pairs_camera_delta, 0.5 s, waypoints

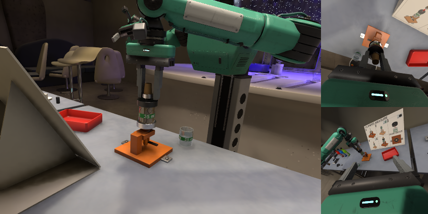R -155 -318 887, -16 59 -79, -94 14 30, 110. L -30 -34 507, -6 96 29, -92 -16 35, 32. Camera 275, 6 -96 -28

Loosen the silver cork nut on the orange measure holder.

R: position x=+0 y=+0 z=+0 rotation rx=+0.0 ry=+0.0 rz=+0.1 | L: position x=+0 y=+0 z=+0 rotation rx=-3.8 ry=+61.2 rz=+18.7
